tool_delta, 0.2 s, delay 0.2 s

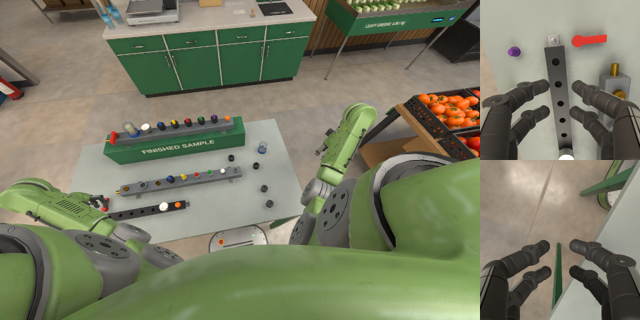R 403 660 386, 0 100 0, -81 0 -58, 22, tips 18 -19 146, 18 19 147, -18 19 146, -18 -19 146. L -588 690 126, 0 100 1, -6 -1 100, 26, tips 18 21 146, 18 -21 146, -18 -20 146, -18 21 146. Base. Head -10 62. Camera 1632, 0 88 47, 100 0 0

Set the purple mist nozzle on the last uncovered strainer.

R500500500500500500499t500500500i500499500m500500500r500500500 L524420529501500500501t500500500i500500500m500500500r500500500 B500500500 E500500
